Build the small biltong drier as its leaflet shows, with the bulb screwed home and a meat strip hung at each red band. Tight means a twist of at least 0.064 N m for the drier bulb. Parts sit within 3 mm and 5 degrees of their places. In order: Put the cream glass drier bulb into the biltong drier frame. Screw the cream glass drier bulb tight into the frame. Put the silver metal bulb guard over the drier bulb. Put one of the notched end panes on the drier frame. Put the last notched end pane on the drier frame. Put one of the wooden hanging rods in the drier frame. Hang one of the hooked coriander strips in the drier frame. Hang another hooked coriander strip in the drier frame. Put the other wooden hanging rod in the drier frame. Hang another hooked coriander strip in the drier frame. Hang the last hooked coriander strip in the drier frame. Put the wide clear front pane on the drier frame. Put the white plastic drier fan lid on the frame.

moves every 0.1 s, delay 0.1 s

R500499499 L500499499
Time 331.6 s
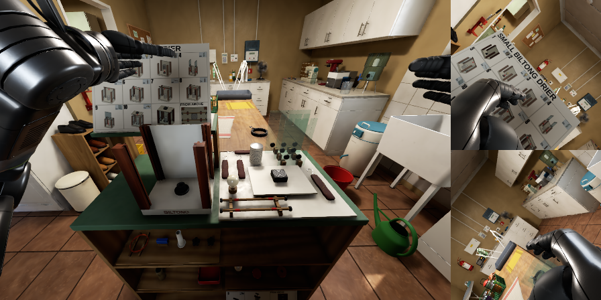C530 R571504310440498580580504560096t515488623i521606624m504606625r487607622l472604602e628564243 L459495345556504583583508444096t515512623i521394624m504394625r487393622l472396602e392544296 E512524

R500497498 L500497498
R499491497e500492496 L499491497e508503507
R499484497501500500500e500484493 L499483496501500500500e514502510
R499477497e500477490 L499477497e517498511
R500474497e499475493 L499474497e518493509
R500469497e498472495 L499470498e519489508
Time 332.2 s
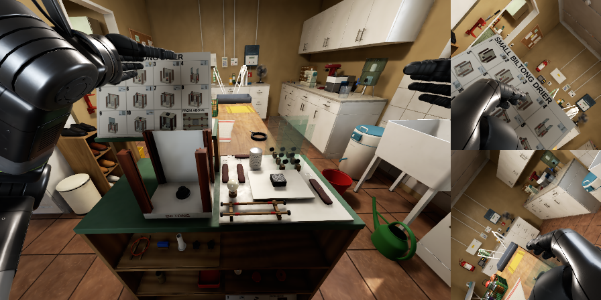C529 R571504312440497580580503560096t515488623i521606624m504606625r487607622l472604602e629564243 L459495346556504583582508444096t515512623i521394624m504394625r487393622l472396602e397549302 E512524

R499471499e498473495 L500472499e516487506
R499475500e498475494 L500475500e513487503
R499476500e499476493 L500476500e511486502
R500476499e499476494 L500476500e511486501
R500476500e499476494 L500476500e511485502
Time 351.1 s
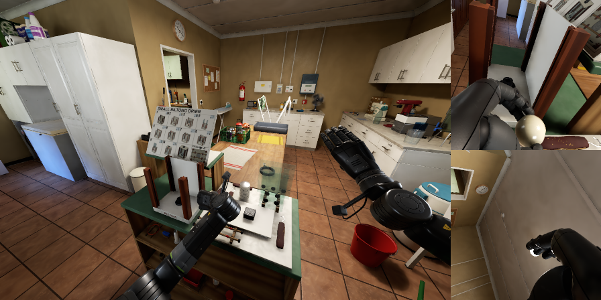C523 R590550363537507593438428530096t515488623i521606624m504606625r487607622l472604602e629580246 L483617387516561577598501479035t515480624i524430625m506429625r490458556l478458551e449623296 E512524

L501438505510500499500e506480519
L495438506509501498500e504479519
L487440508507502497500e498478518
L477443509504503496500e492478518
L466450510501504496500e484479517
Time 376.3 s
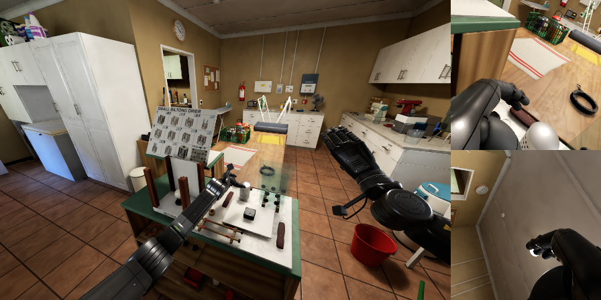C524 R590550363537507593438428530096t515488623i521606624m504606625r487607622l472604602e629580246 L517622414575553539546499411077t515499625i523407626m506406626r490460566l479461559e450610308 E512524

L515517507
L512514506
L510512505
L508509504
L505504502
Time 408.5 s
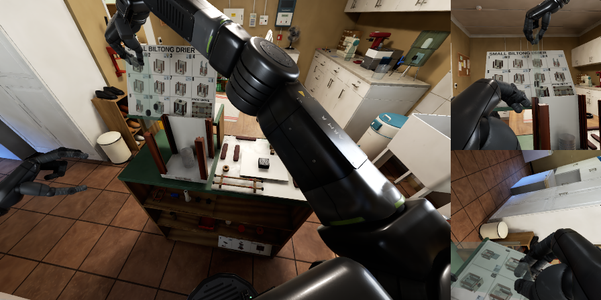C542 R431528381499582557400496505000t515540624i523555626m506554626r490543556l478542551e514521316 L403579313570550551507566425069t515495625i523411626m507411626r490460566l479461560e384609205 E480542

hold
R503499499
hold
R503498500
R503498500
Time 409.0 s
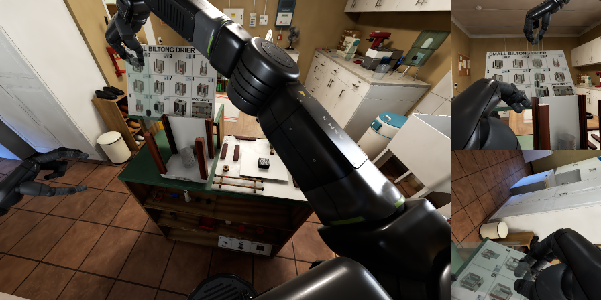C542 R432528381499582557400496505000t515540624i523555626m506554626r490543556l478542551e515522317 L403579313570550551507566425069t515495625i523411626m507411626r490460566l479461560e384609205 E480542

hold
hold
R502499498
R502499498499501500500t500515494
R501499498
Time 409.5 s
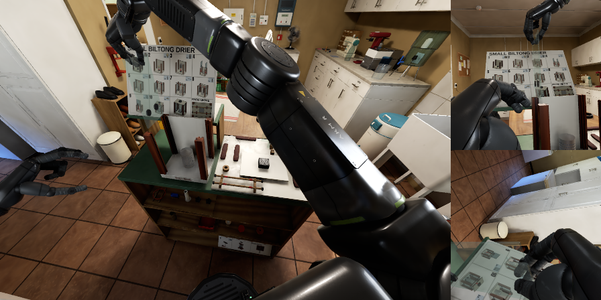C542 R432528381500583556400496505000t515540624i523555626m506554626r490543556l478542551e514522316 L403579313570550551507566425069t515495625i523411626m507411626r490460566l479461560e384609205 E480542

R501498498498500500500e495495494
Re497496495
R502498498
hold
hold
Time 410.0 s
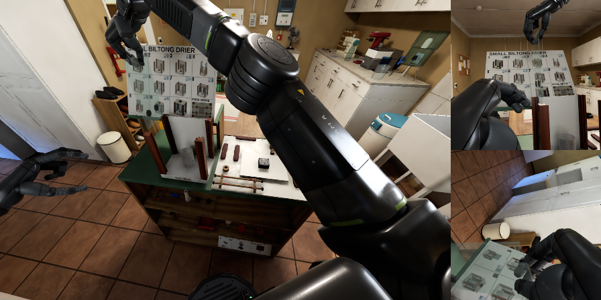C542 R432528380500584555400496505000t515540624i523555626m506554626r490543556l478542551e514520315 L403579313570550551507566425069t515495625i523411626m507411626r490460566l479461560e384609205 E480542

hold
hold
R501499499
R501500498
Re500497498
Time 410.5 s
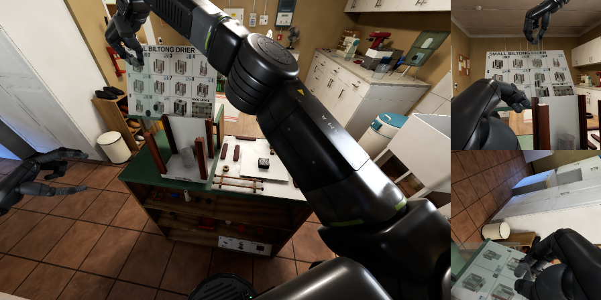C542 R431528380500584555400496505000t515540624i523555626m506554626r490543556l478542551e513520315 L403579313570550551507566425069t515495625i523411626m507411626r490460566l479461560e384609205 E480542

R502501498
R502502499
R502504499
R502504499
R502503499
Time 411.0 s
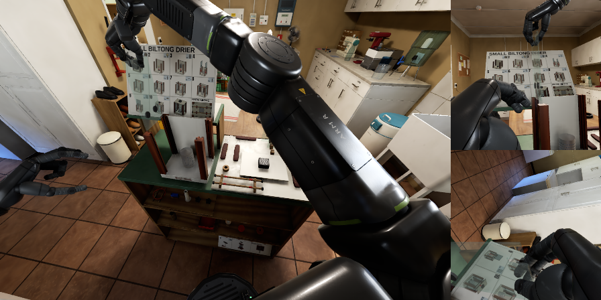C542 R431530380500584555400496505000t515540624i523555626m506554626r490543556l478542551e515520316 L403579313570550551507566425069t515495625i523411626m507411626r490460566l479461560e384609205 E480542

R502502499
R503501500
R503499501
R503499502
R502499502
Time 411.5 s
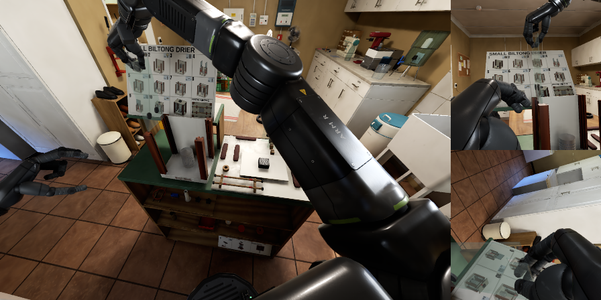C542 R431531381500584555400496506000t515540624i523555626m506554626r490543556l478542551e516521317 L403579313570550551507566425069t515495625i523411626m507411626r490460566l479461560e384609205 E480542

R502499502
hold
R502498499
hold
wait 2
R502500499
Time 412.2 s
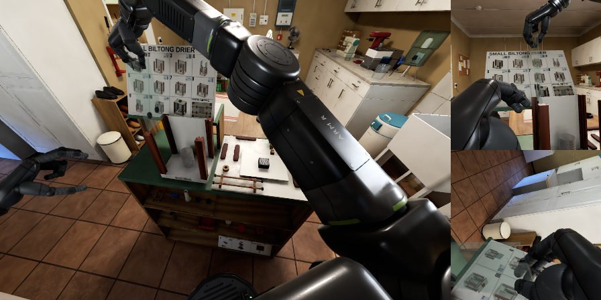C542 R431531382500584555400496505000t515540624i523555626m506554626r490543556l478542551e514521316 L403579313570550551507566425069t515495625i523411626m507411626r490460566l479461560e384609205 E480542

R502501499
R502503499
R502504499
R502504499
R503503499
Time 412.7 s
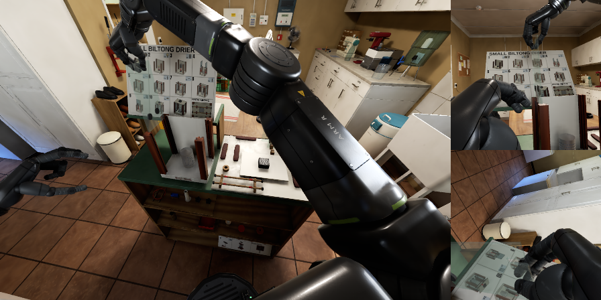C542 R431533382500584555400496505000t515540624i523555626m506554626r490543556l478542551e516522317 L403579313570550551507566425069t515495625i523411626m507411626r490460566l479461560e384609205 E480542

hold
hold
hold
R501502496502501500500
R501507493504501500500
R501513490505500500500
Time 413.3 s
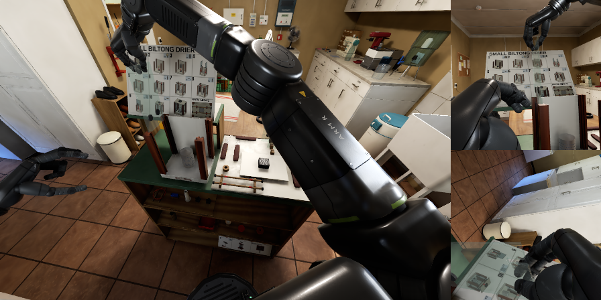C542 R431534381500583556400496506000t515540624i523555626m506554626r490543556l478542551e519523319 L403579313570550551507566425069t515495625i523411626m507411626r490460566l479461560e384609205 E480542

R502516490505500500500
R501522491e515505508
R501527493503500499500
R501534495
R501541497
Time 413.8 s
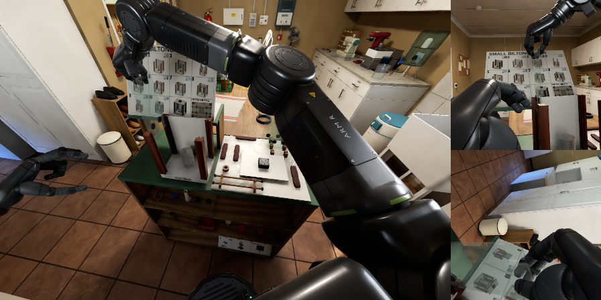C542 R431544378501579561400497506000t515540624i523555626m506554626r490543556l478542551e526526324 L403579313570550551507566425069t515495625i523411626m507411626r490460566l479461560e384609205 E480542

R502546499
R502548500
R502549500e505522508
R501547499e504520506
R501544498e503519505
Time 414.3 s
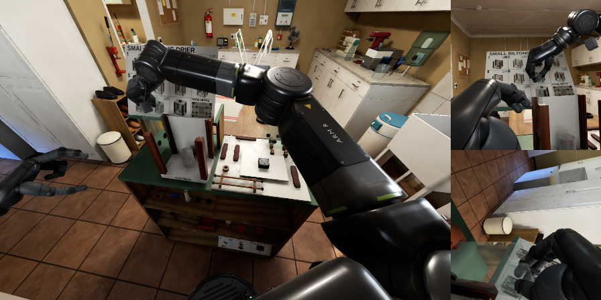C542 R431567378501579562400497506000t515540624i523555626m506554626r490543556l478542551e530537328 L403579313570550551507566425069t515495625i523411626m507411626r490460566l479461560e384609204 E480542

R502539498e503517504
R502530499
R502521499
R501513499
R502511498
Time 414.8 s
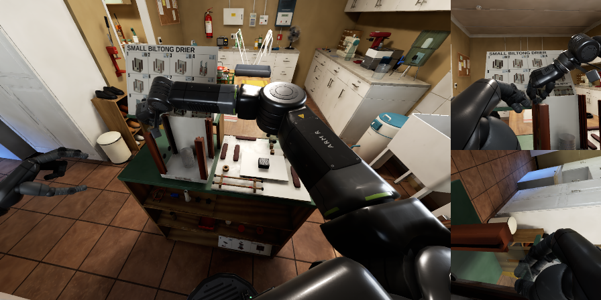C542 R431583378501579562400497506000t515540624i523555626m506554626r490543556l478542551e531543329 L403579312570550551507566425069t515495625i523411626m507411626r490460566l479461560e384609204 E480542

R502507499
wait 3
R501499499t500507498i500496499m500497499
Rt500499500i500499500m500499500
Ri500501500m500501500
Rt500499500i499502500m500502500
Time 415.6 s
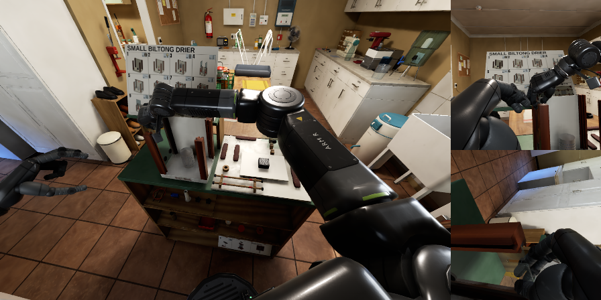C542 R431585378501579562400497506002t515538625i523555626m506554626r490543556l478542551e531544330 L403579313570550551507566425069t515495625i523411626m507411626r490460566l479461560e384609205 E480542

Rt500499500i500503500m500503500
Rt500498500i500503500m500503500
Rt500492500i500508500m500508500r500499504l500498503
Rt500491500i500508500m500509500l500499503
Rr500498507l501498506
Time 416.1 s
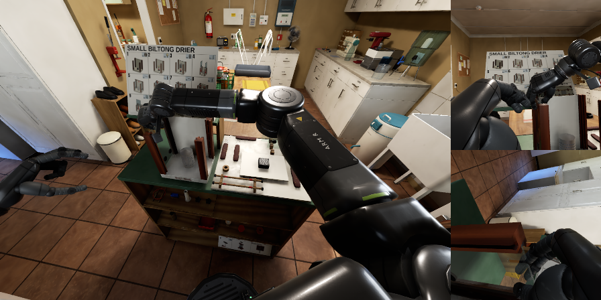C542 R431586378501579562400497506012t515533625i523561626m506561626r490542558l478541552e531544330 L403579313570550551507566425069t515495625i523411626m507411626r490460566l479461560e384609205 E480542

Ri501502500l501500504
Rr500501503l500500503
Rm500500499r500500502l500500502
Rr500500502
Rr500499503
Rr500500501l501500501
Rr500499501
R502492499
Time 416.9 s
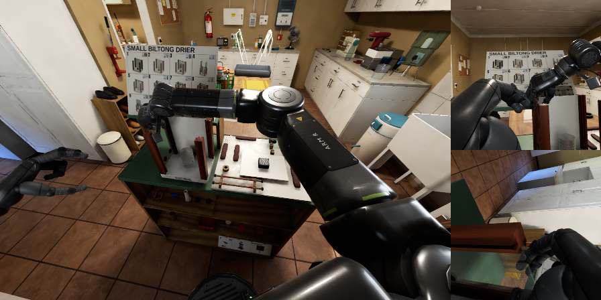C542 R431586378501579562400497506022t515528625i524565626m506565625r490541566l478540558e531544330 L403579313570550551507566425069t515495625i523411626m507411626r490460566l479461560e384609205 E480542

R502481499l500499501
R503471500500501501500
R507469500500502500500
R518472502500505500500
R534477505500510500500e523483501
